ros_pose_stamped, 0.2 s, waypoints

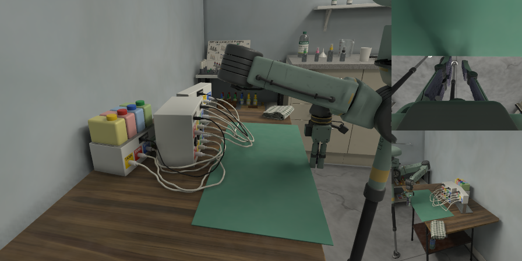R 212 -297 761, -2 1 -100, -34 -94 0, 22. Base. Camera 710 484 1229, -9 -92 -37, -99 11 -4
pose: {position: {x: 0.2123, y: -0.2970, z: 0.7607}, orientation: {x: -0.985, y: 0.173, z: 0.008, w: 0.003}}
gripper: {position: 0.0221}
base: {forward: 0.0000, left: 0.0000, turn_left: 0.000}

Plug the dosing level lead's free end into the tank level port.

pose: {position: {x: 0.2284, y: -0.3042, z: 0.7607}, orientation: {x: -0.985, y: 0.174, z: 0.001, w: 0.001}}
gripper: {position: 0.0220}
base: {forward: 0.0001, left: 0.0000, turn_left: 0.000}
